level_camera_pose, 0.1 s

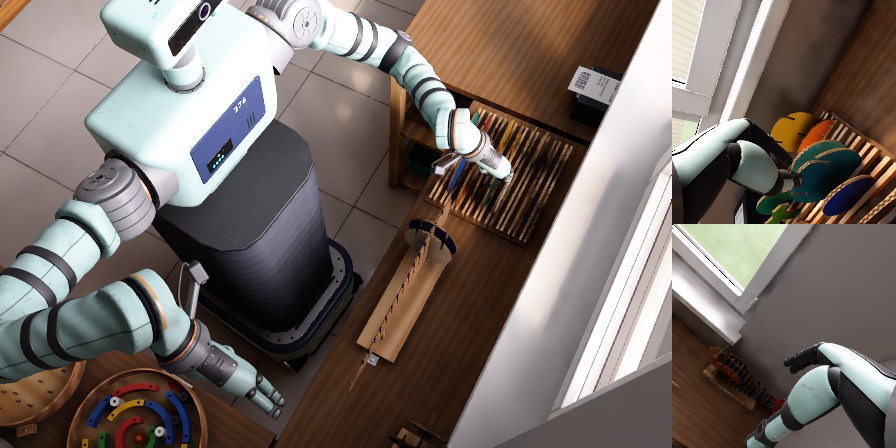R -168 812 141, 0 100 0, 82 0 -58, 81, tips 13 -10 103, 18 89 104, 3 90 105. L 261 1202 638, 16 95 26, -87 1 49, 5, tips 13 -27 105, 13 -52 105, 5 -37 62. Base. Camera 2091, -6 91 41, 100 7 0
R458703285500600500582500442081t500500500i500500500m500500500 L565800410516595526413501549005t500500500i500500500m500500500 B500500500

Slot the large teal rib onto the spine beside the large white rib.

L565803410516595526413501549000t500494499i501504500
